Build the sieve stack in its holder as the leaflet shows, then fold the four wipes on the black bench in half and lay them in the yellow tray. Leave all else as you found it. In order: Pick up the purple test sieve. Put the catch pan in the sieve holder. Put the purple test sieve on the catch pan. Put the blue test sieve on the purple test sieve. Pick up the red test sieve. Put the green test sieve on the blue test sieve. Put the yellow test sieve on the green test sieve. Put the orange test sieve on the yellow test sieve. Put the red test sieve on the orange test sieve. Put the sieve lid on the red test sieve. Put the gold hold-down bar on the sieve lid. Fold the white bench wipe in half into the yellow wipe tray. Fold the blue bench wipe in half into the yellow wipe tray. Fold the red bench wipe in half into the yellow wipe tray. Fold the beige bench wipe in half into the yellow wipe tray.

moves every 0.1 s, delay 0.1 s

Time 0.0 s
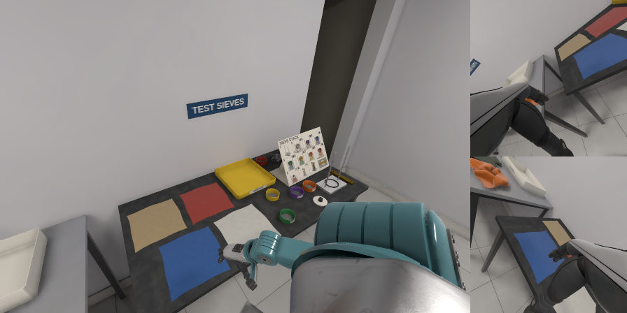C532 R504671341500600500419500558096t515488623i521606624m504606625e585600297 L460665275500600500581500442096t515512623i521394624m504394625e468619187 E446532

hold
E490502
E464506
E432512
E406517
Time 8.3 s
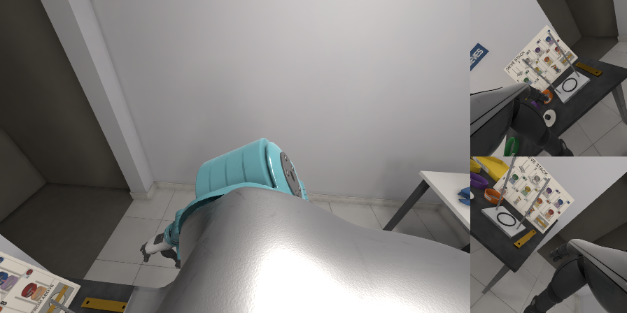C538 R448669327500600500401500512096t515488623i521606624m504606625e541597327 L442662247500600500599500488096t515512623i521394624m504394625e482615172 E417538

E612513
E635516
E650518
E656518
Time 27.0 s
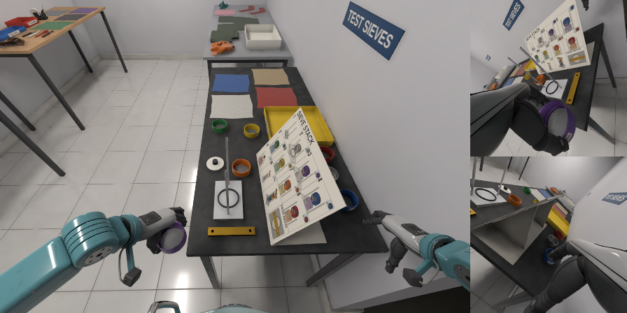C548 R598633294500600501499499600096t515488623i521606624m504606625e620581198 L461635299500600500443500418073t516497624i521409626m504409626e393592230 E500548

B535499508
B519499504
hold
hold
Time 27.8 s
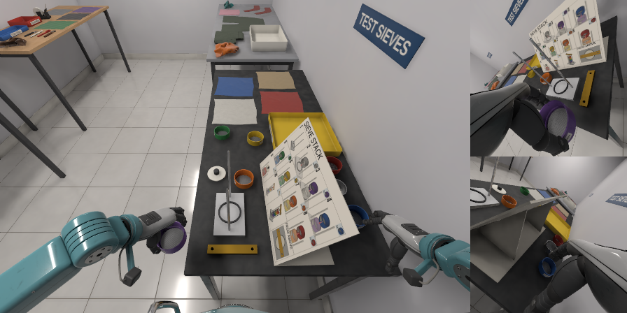C548 R598633294500600500499500600096t515488623i521606624m504606625e620581200 L461635299500600500443500418073t516497624i521409626m504409626e393592231 E500548

hold
R500503500 L500503500
R500511500e495513499 L500511500e499508501
R500518500e493524499 L500518500e498516503
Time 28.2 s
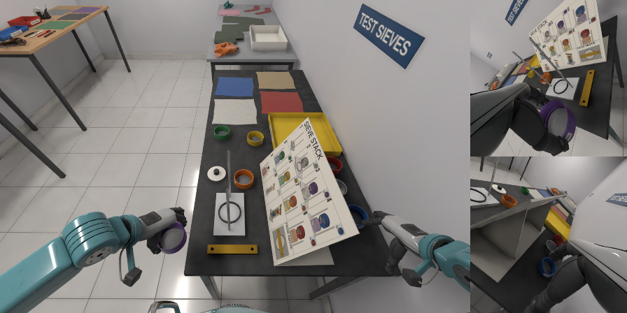C548 R598634294500600500499500600096t515488623i521606624m504606625e620581200 L461636299500600500443500418073t516497624i521409626m504409626e393592231 E500548

R500521500e493527499 L500521500e497521503
R500518501e495524499 L500518500e498519503
R500513500e495517499 L500512500e498513502
R500505500e497508499
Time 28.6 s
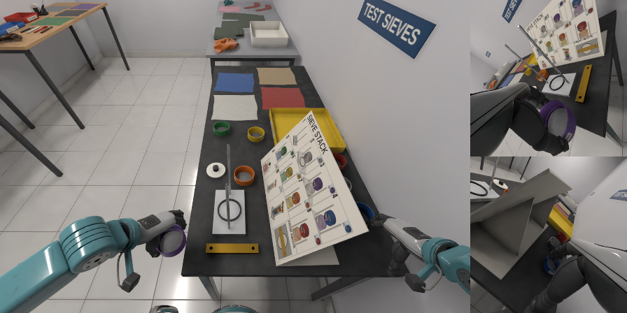C548 R598633292500600500499500600096t515488623i521606624m504606625e617582197 L461635296500600500443500418073t516497624i521409626m504409626e392590230 E500548

R500500500e498502500
hold
hold
hold
R502500507500499500500
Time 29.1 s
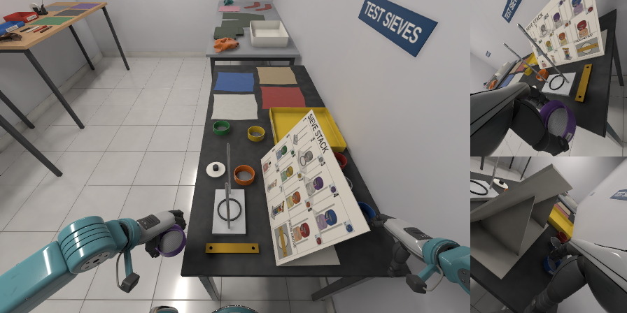C548 R598633292500600500499500600096t515488623i521606624m504606625e616584197 L461635296500600500443500418073t516497624i521409626m504409626e392591230 E500548

R505500515500497500500
R506501520500496500500
R506501522500496500500
R507501525500496500500
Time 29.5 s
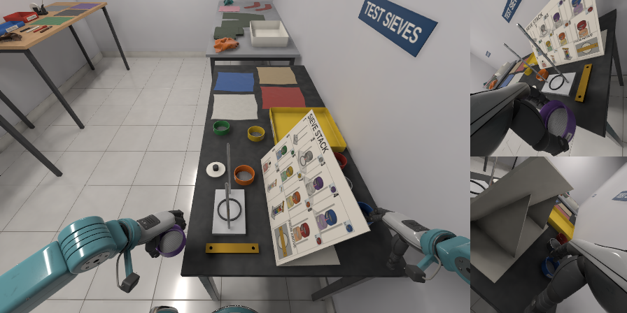C548 R600633297500600500496500600096t515488623i521606624m504606625e619584203 L461635296500600500443500418073t516497624i521409626m504409626e392591230 E500548

R507501529500495500500
R507502533500494500500
R506502536500494500500
R505503539500496500500
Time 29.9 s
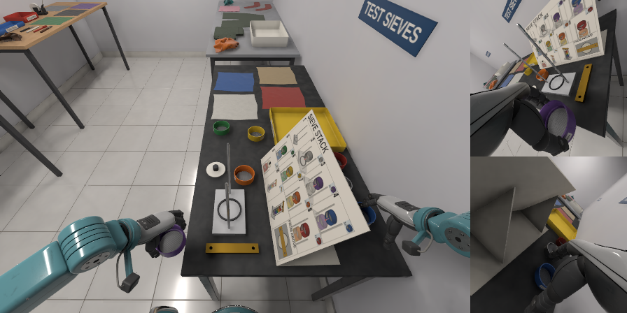C548 R603634309500600500488500599096t515488623i521606624m504606625e624583216 L461635296500600500443500418073t516497624i521409626m504409626e392591230 E500548

R504504542
R503506543501499500500
R502508542501499500500
R501509540
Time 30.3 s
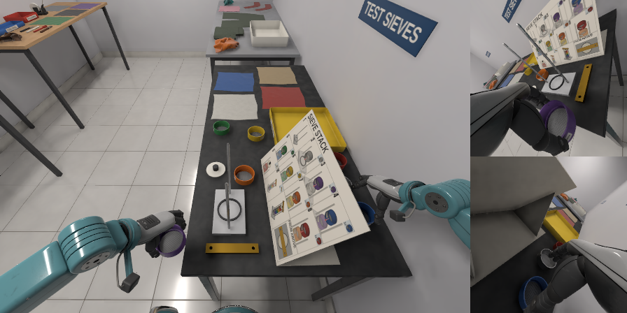C548 R604636327500600499484501599096t515488623i521606624m504606625e624586233 L461635296500600500443500418073t516497624i521409626m504409626e392591230 E500548

R501509538501499500500
R501509534
R501509531
R500508527500499500500 Lt499481499i500512500
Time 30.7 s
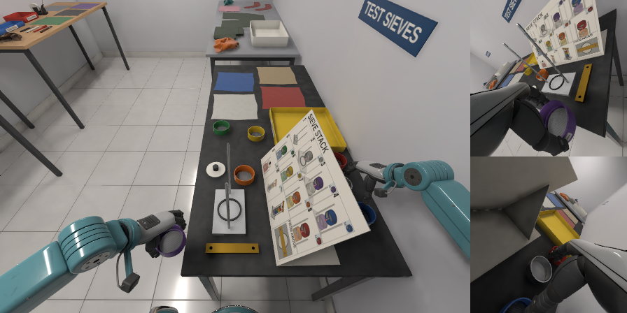C548 R605640344500600500483500598096t515488623i521606624m504606625e618589249 L461635296500600500443500418073t516497624i521409626m504409626e392591230 E500548

R500507523
R500507519
R500506516
R500504510
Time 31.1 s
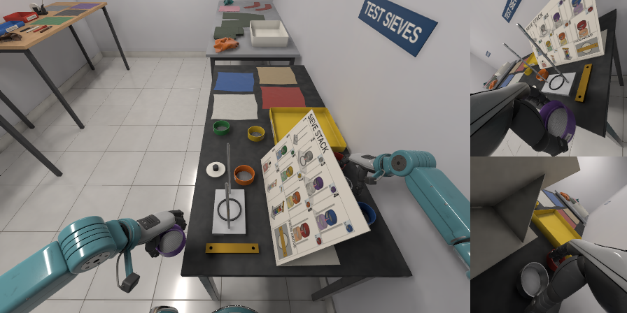C548 R605643354500600499482501598096t515488623i521606624m504606625e612589259 L461635296500600500443500418073t514497624i521409625m504409625e392591230 E500548

R500501504 Lt502480500
hold
hold
R500505500
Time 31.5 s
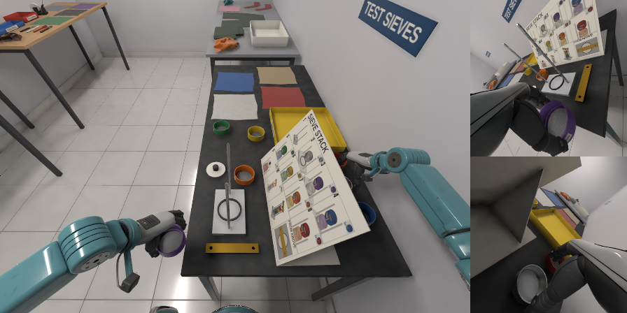C548 R605644357500600500482500598096t515488623i521606624m504606625e610589262 L461635296500600500443500418073t514497624i522409625m504409626e392591230 E500548

R500510501501500500500
R499514502
R499517502
R500519501
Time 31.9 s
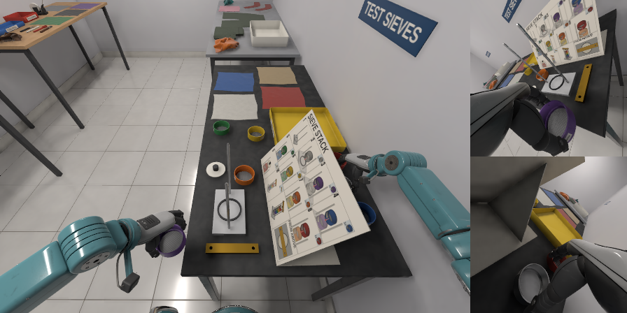C548 R605648357500600500482500598096t515488623i521606624m504606625e609590263 L461635296500600500443500418073t515497624i522409625m504409626e392591230 E500548

R500519500
R500515500
R500511500
R500507500
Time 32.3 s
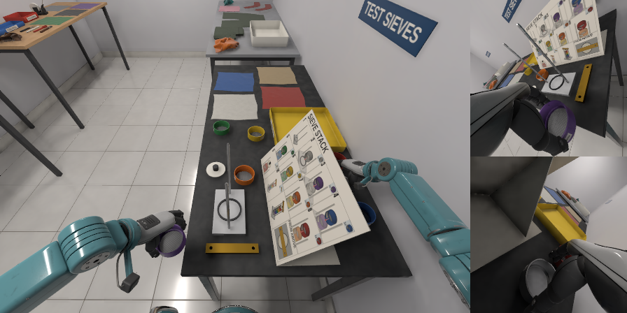C548 R605655357500600500482500598096t515488623i521606624m504606625e606591264 L461635296500600500443500418073t515497624i522409625m504409626e392591230 E500548

hold
Lt503480499m500507499
hold
Rt500502501i500498501m500497500
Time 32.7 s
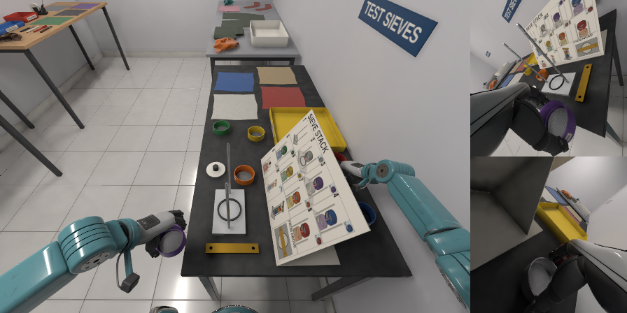C548 R605657357500600500482500598096t515488623i521606624m504606625e605592265 L461635296500600500443500418073t515497624i522409625m504409625e392591230 E500548

Rt500505501i500495501m500495500
Rt500504501m500495500
Rt500506501i500494500m500495500 Lt500481500
Rt500506500i500495500m500495500
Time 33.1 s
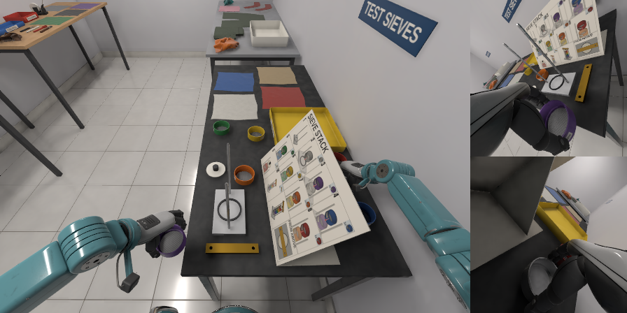C548 R605657357500600500482500598094t515492624i521601625m504602625e605592265 L461635296500600500443500418073t517496624i521409625m504409625e392591230 E500548

Ri500495500m500495500
Rt500504500i500495500m500495500
Rt500505500i500495500m500495500
Rt500506500i500495500m500495500
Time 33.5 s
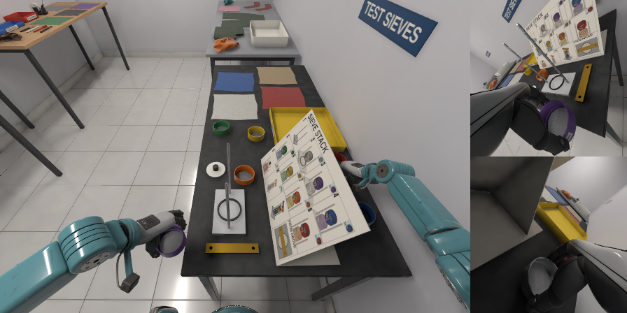C548 R605657357500600500482500598082t515498624i521594625m504596625e605592265 L461635296500600500443500418073t516497625i521409625m504409625e392591230 E500548

Ri500495500m500495500
Rt500499500i500499500m500495500
Rt500502500i500499500m500499500
Rt500511501i500495501m500499500
Rt500519501i500490501m500497500
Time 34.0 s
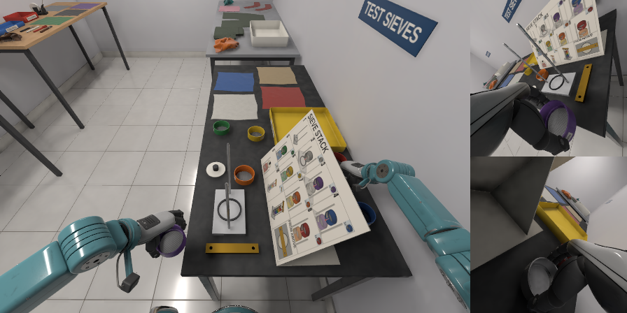C548 R605657357500600500482500598076t515500624i521591625m504590625e605592265 L461635296500600500443500418073t516497625i521409625m504409625e392591230 E500548

Rt501522500i500487500m500494500 Lt499480500m500506500
R500498500i499486500
R500489500
R501479499i499487500
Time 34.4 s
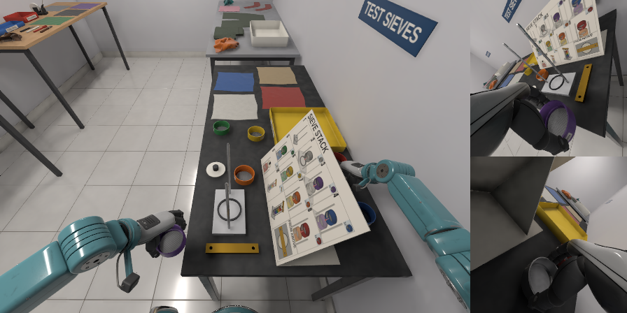C548 R605657357500600500482500598073t515503625i522591626m504591625e605592265 L461635296500600500443500418073t515497625i521409625m504409625e392591230 E500548

R501473498
R501472498499500500500
R500472498
R501470497500499500500
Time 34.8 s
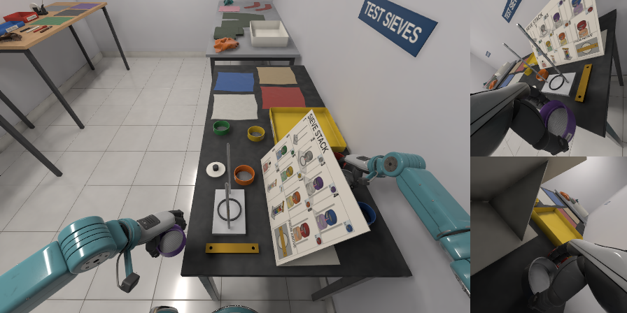C548 R605646357500600500482500598073t515503625i521591625m504591625e610590262 L461635296500600500443500418073t515496625i521409625m504408625e392591230 E500548

R500469495500498501500
R500468492500497501500
R500467490499496500500 Lt502481499i499513500
R500466487499496500500
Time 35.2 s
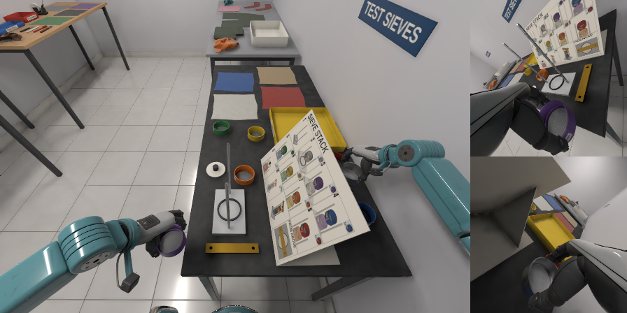C548 R605633354500600500479500598073t515503625i521591625m504591625e615587260 L461635296500600500443500418073t515496625i521409625m504408625e392591230 E500548

R499465484500496500500
R498464482500496500500
R498464481500496501500
R499465481500496501500
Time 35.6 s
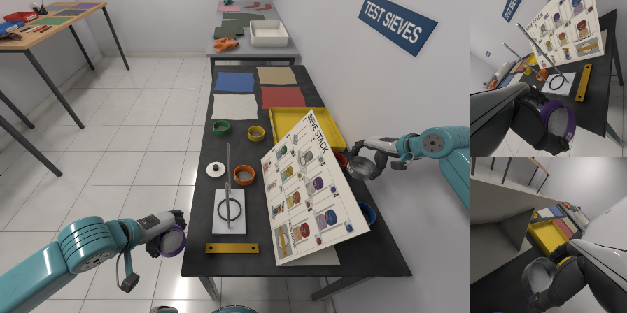C548 R605618348501600500473500596073t515503625i521591625m504591625e622582255 L461635296500600500443500418073t516497625i521409625m504409625e392591230 E500548

R499466481499496500500
R498467482499496500500
R500501500500500500500
hold
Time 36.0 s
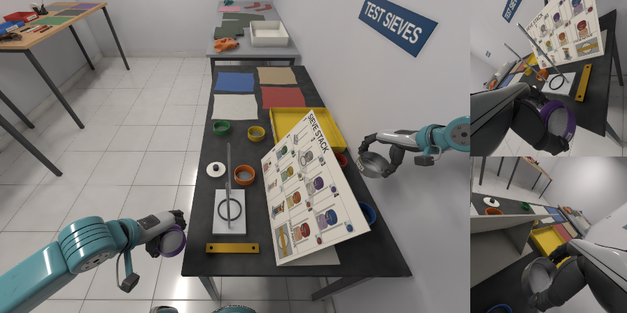C548 R605608342500600500470500595073t515503625i521591625m504591625e626577252 L461635297500600500443500418073t516497625i521409625m504409625e392591230 E500548

hold
hold
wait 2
R501500501
R501500502 B500502499
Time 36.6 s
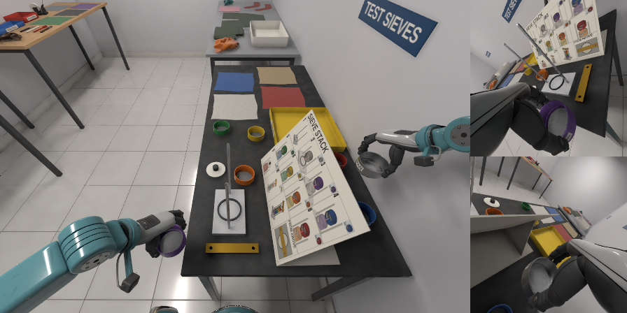C548 R604608342500600500469500595073t515503625i521591625m504591625e626577251 L461635296500600500443500418073t516497625i521409625m504409625e392591230 E500548

R502500503 B499504497
R502500503500499500500 B499505496
R502499504 B499507495
R503499505500499500500 Lt500481499 B499508494
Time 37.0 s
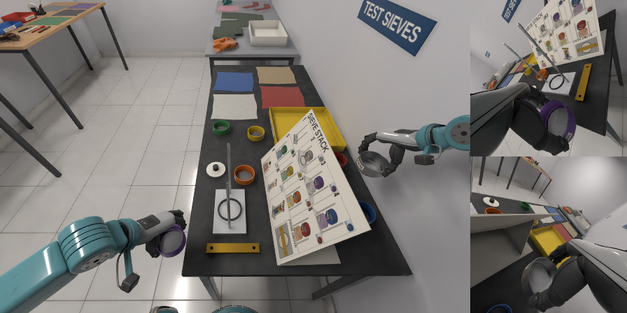C548 R605608343500600500469500595073t515503625i521591625m504591625e626577252 L461635296500600500443500418073t516497625i521409625m504409625e392591230 E500548

R503500506500499500500 B499509494
R504500507500498500500 B498510493
R505500508500498500500 B498512492
R505499508500498500500 B498513491
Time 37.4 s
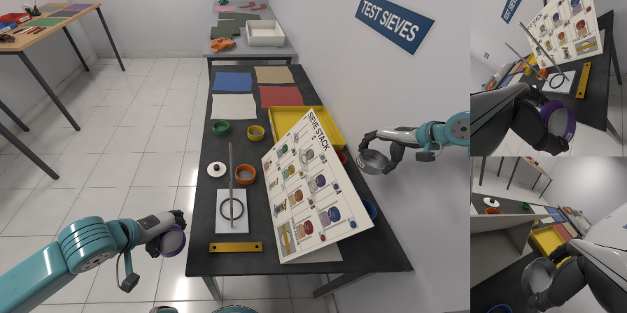C548 R606608346500600500467500594073t515503625i521591625m504591625e625577255 L461635296500600500443500418073t515497624i521409625m504409625e392591230 E500548

R505499509 B498514490
R506500510500498500500 B498514489
R506500510 B498515489
R506499510500498500500 B498516489
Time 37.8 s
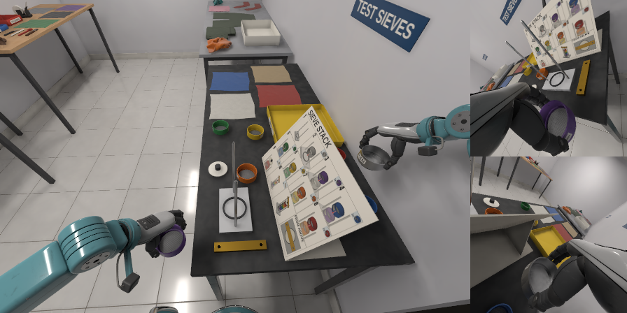C548 R609608349500600500465500594073t515503625i521591625m504591625e623576258 L461635296500600500443500418073t515497624i521409625m504409625e391591230 E500548

R506499511500498499500 B497516489
R506499511501498499500 B497516489
R506500511501498500500 B498516489
R506500511500498500500 B498515489
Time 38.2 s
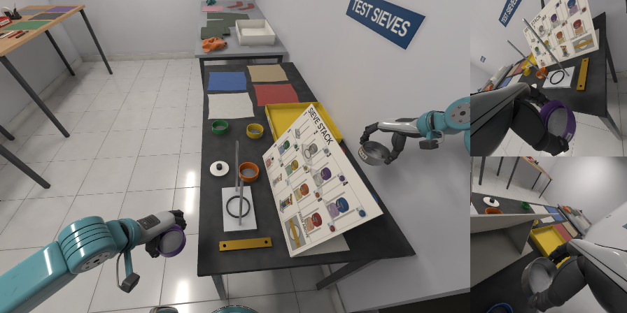C548 R612608354500600500462500592073t515503625i521591625m504591625e622575263 L461635296500600500443500418073t515497624i521409625m504409625e392591230 E500548

R505500511500498500500 B498515489
R505499510500498500500 B498515489
R505499510500498500500 B498515489
R505499510500498500500 B498514490
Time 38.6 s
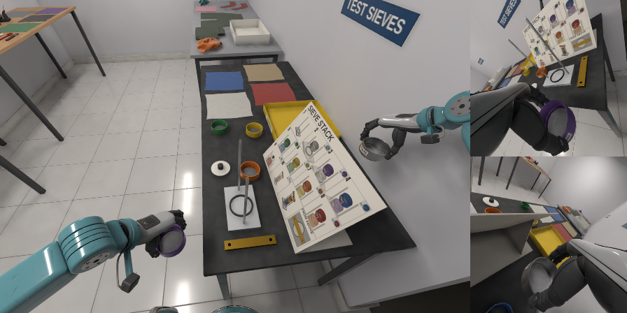C548 R614608359500600500459500591073t515503625i521591625m504591625e619574269 L461635296500600500443500418073t515497624i521409625m504409625e392591230 E500548

R504500509500498500500t500519499 B498513491
R504500508500498499500 B498512492
R504500507 B498510493
R503499507501499500500 B498509493
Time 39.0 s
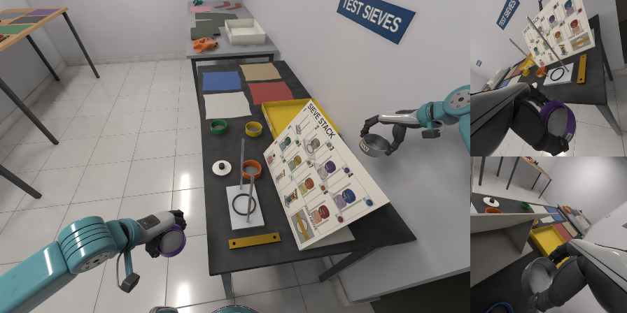C548 R616608363500600500456500590073t515503624i521591625m504591625e617571274 L461635296500600500443500418073t515497624i521409625m504409625e392591230 E500548

R503500506 B499508494
R503500504500499500500 B499507495
R502500504 B499505496
R501499503500499500500 B499504497
